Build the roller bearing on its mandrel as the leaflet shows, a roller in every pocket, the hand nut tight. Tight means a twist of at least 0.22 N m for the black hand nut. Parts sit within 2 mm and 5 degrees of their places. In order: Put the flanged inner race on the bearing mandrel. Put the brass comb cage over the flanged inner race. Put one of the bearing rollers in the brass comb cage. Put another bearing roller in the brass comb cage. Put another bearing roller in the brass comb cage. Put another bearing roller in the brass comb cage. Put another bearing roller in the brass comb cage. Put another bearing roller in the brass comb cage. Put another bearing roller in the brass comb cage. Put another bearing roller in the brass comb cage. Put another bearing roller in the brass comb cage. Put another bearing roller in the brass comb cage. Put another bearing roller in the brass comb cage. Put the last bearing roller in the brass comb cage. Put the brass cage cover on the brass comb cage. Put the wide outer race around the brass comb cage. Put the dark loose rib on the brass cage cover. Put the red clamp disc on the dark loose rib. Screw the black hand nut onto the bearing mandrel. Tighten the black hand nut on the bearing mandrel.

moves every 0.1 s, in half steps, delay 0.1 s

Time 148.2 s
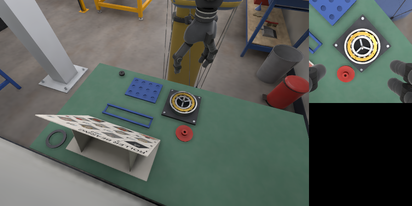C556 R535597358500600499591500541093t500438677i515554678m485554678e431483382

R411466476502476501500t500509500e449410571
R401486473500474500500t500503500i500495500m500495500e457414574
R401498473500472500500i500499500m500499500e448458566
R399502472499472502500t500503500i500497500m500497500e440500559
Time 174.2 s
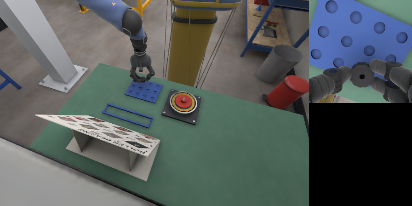C556 R487662395500600500400500493026t500476676i515523677m485526678e393530422

R583474447500458500500i500486495m500482494e560488405
R584472445500456500500e564488410
R585472448500456500500t500520492i500485495m500481494e566488416
R585472446500456500500t500522491e569490421
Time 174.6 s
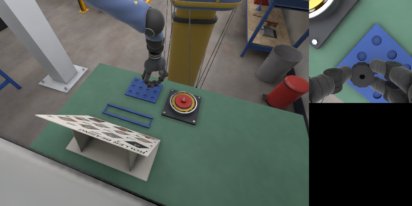C556 R505656383500600500408500460026t500476676i515523677m485526678e409527399

R585474446498456499500i500484495e569486427
R585474448498456499500
R584472445500456500500
R585478446500456500500
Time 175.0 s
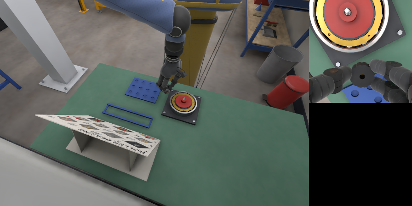C556 R524651370500600500427500431026t500476676i515523677m485526678e426524382

R583484447500458500500
R569500457498466499500
R549514471498476499500
R524512487498488499500
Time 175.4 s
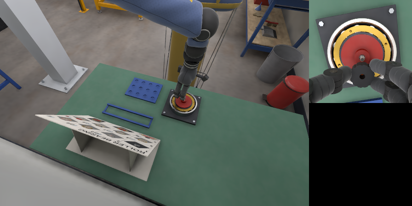C556 R539651360499600500448500414026t500476676i515523677m485526678e441524372

R507502498498496499500
hold
hold
R506500500e503496499
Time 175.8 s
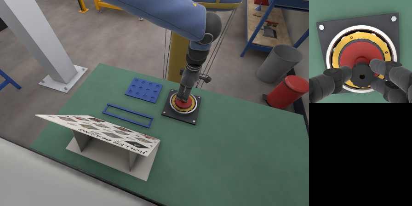C556 R540652360500600500450500414026t500476676i515523677m485526678e441524371

R508502501
R506500500
hold
hold
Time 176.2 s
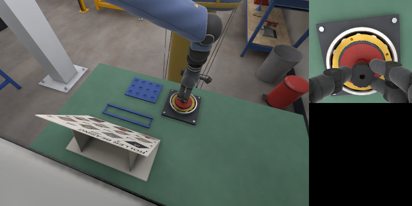C556 R541652359500600500450500414026t500476676i515523677m485526678e442524371

hold
R503504503502500501500
R503510503501500503500
R503514503
